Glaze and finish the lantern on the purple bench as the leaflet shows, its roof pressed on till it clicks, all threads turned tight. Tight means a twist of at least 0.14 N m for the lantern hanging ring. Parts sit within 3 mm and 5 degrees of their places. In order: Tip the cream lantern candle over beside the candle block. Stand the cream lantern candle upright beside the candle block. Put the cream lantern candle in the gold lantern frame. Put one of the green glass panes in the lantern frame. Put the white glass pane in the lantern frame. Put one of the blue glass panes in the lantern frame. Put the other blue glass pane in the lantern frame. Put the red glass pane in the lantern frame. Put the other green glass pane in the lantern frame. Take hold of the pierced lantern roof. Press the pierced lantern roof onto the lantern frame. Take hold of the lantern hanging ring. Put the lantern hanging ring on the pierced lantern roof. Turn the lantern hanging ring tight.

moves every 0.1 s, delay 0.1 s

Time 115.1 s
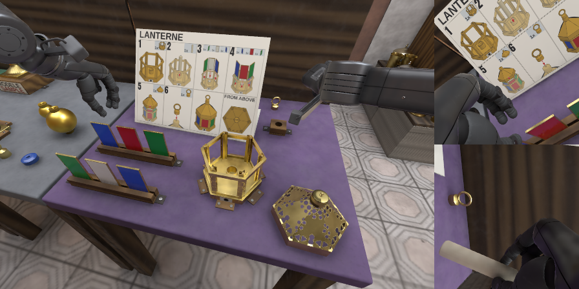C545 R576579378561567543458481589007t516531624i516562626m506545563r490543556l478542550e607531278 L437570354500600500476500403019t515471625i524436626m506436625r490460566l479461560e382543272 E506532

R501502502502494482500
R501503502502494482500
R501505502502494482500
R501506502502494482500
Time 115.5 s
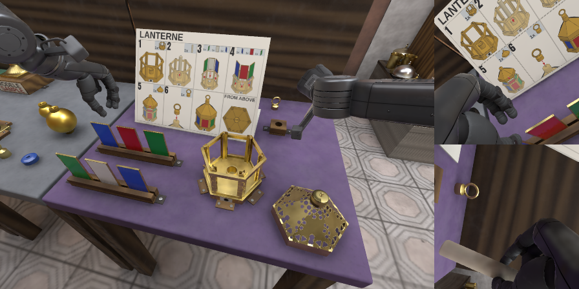C545 R577580380571551549449490585007t516531624i516562626m506545563r490543556l478542550e605531279 L437570354500600500476500403019t515471625i524436626m506436625r490460566l479461560e382543272 E506532

R501506502502494483500
R501505502502495486500
R501503501502497492500
R501500499501499497500
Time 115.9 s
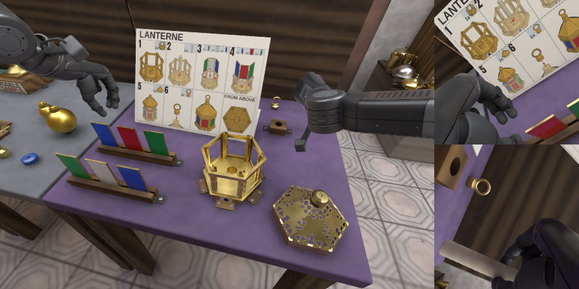C545 R577582381576532556441500581007t516531624i516562626m506545563r490543556l478542550e602532281 L437570354500600500476500403019t515471625i524436626m506436625r490460566l479461560e382543272 E506532

hold
R501499499
hold
R500504499
R500510498
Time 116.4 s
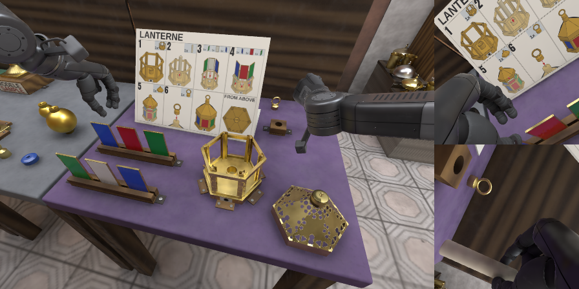C545 R577582381576532556441500581007t516531624i516562626m506545563r490543556l478542550e602532281 L437570354500600500476500403019t515471625i524436626m506436625r490460566l479461560e381543272 E506532

R499516498
R499519499501500499500
R499517499
R500512498
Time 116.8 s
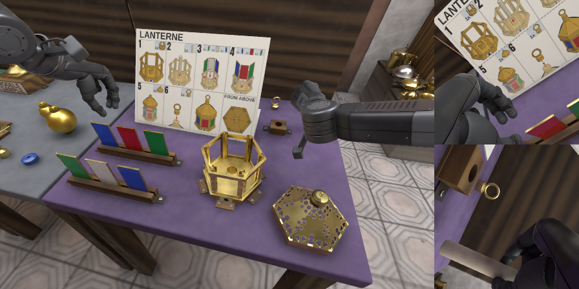C545 R576589381577531556441500581007t516531624i516562626m506545563r490543556l478542550e601536283 L437570354500600500476500403019t515471625i524436626m506436625r490460566l479461560e382543272 E506532

R501507499
R501506499e495500503
R501505499
hold
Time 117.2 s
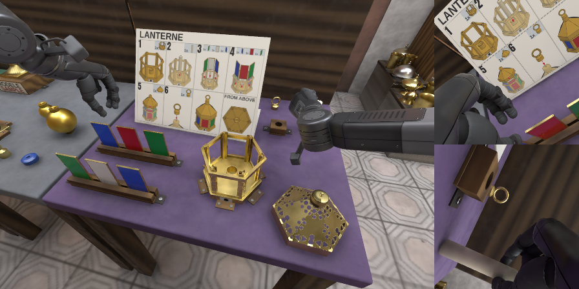C545 R576592381577531556441500581007t516531624i516562626m506545563r490543556l478542550e601537284 L437570354500600500476500403019t515471625i524436626m506436625r490460566l479461560e381543272 E506532

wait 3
Rt502514496i502486495
Rt501505499i501495499
Rt500499500i500501500
Rt500499500i500501500
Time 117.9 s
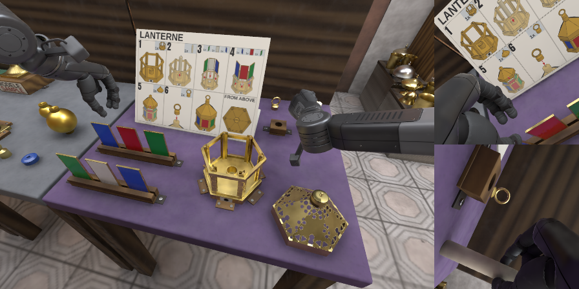C545 R576593381577531556441500581009t515530624i516563626m506545563r490543556l478542550e600537284 L437570354500600500476500403019t515471625i524436626m506436625r490460566l479461560e382543272 E506532

Rt501499500i500502500
Rt501498500i500502500
Rt501495500i500506500m500500502r500499501l500499501
Rt500489500i500510500m500499506r500499502l501497503
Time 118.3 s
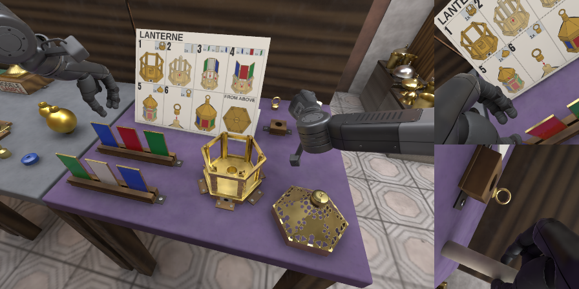C545 R576593381577531556441500581012t516528624i516565626m506545563r490543556l478542550e600537284 L437570354500600500476500403019t515471625i524436626m506436625r490460566l479461560e382543272 E506532

Rt499487500i499513499m500498507r500498506l500499504
Rm500499507r500499504l500499503
Rm500500505r500499507l501499506
Rm500500504l501499504
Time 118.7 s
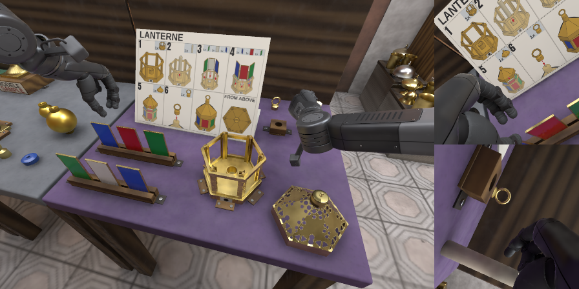C545 R576593381577531556441500581031t515515624i515578625m506543571r490541561l478540555e600537284 L437570354500600500476500403019t515471625i524436626m506436625r490460566l479461560e382543272 E506532

Rr500499503l501500504
Rr500500502
Rl500500501
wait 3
R500498498
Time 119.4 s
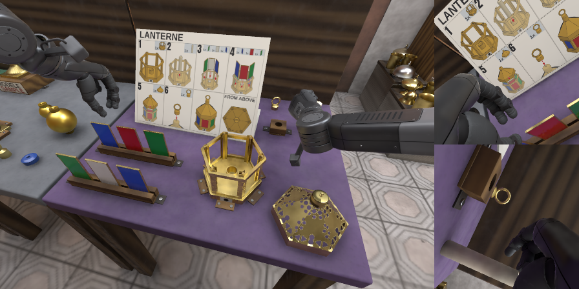C545 R576593381577531556441500581032t515514624i515579625m506543574r490541566l479539559e600537284 L437570354500600500476500403019t515471625i524436626m506436625r490460566l479461560e382543272 E506532

R495496495
R490494491
R487489489
R488484490
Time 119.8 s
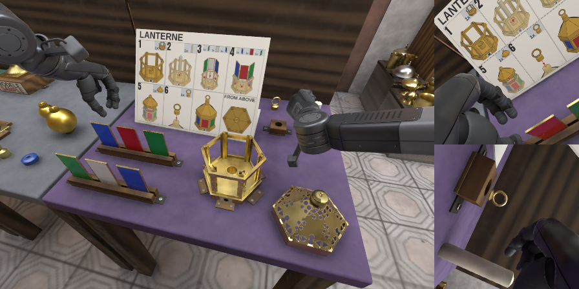C545 R573592379577531556441500581032t515514624i515579625m506543574r490541566l479539559e600536284 L437570354500600500476500403019t515471625i524436626m506436625r490460566l479461560e382543272 E506532

R493475494
R498470497
R501472499
R501479499
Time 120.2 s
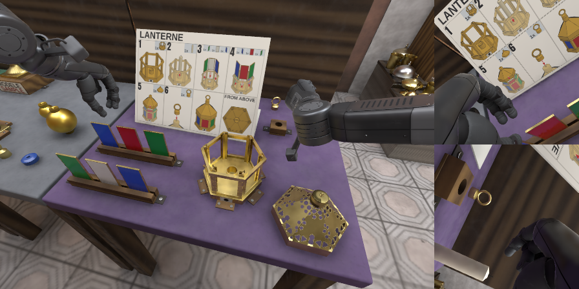C545 R571582377577531556441500581032t515514624i515579625m506543574r490541566l479539559e600531282 L437570354500600500476500403019t515471625i524436626m506436625r490460566l479461560e382543272 E506532

R501488499
hold
hold
hold
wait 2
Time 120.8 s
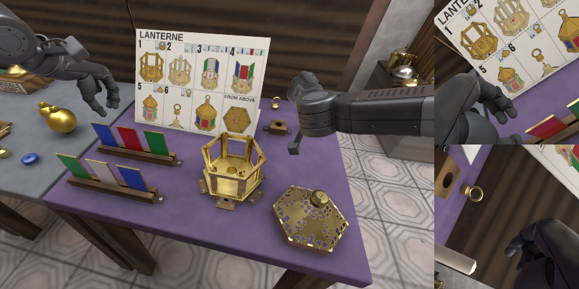C545 R571578377577531556441500581032t515514624i515579625m506543574r490541566l479539559e600528281 L437570354500600500476500403019t515471625i524436626m506436625r490460566l479461560e382543272 E506532

hold
R502499499
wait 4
Rt500497500i501504501m500500504
Rt500489501i503512502m499505523
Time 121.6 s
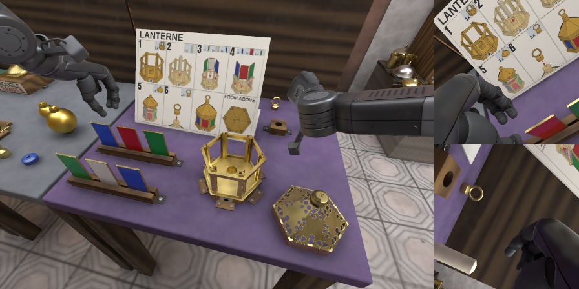C545 R571578377577531556441500581032t515514624i515579625m506543574r490541566l479539559e600528281 L437570354500600500476500403019t515471625i524436626m506436625r490460566l479461560e382543272 E506532

Rt500480500i505521500m498527543
Rt500478498i506520498m498552544
Rt500484498i506514498m499555527
Rm502535507
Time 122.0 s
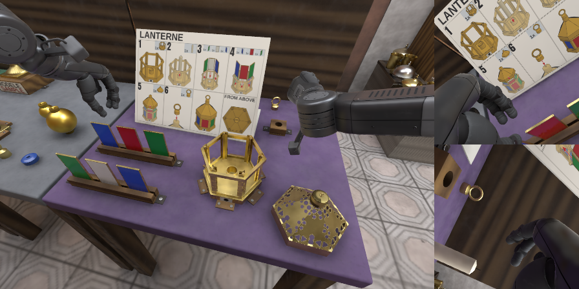C545 R571578377577531556441500581091t515491623i522604625m504589625r490541566l479539559e600528281 L437570354500600500476500403019t515471625i524436626m506436625r490460566l479461560e382543272 E506532

Rm502517500
hold
hold
hold
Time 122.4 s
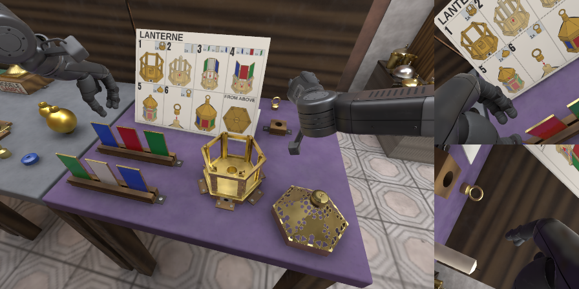C545 R571578377577531556441500581096t515487623i523604625m506606626r490541566l479539559e600528281 L437570354500600500476500403019t515471625i524436626m506436625r490460566l479461560e382543272 E506532

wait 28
R502498500498503506500t500509502i500496501m500496500
R503496501497506512500t500515502i500491501m500491500
R504495502496507516500t500516501i500490500m500489500
R504496502496507516500t500511500m500489500
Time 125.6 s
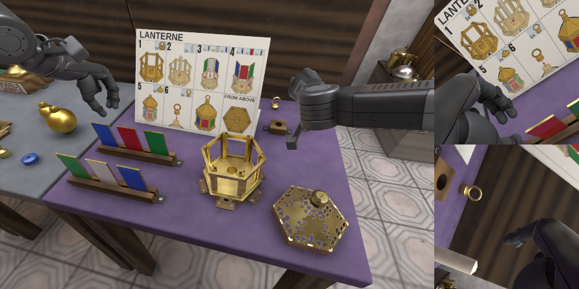C545 R572578378576540551445496584084t515498625i523595627m506600625r490541566l479539559e600528281 L437570354500600500476500403019t515471625i524436626m506436625r490460566l479461560e382543272 E506532

R504496502495508517500t500510500i501498498m500488500
R504496502495508517500t500512500i501495499m500488500
R504495502495508517500t500512500i500489500m500488500
R505496502495508517500t500509500i500489500m500488500
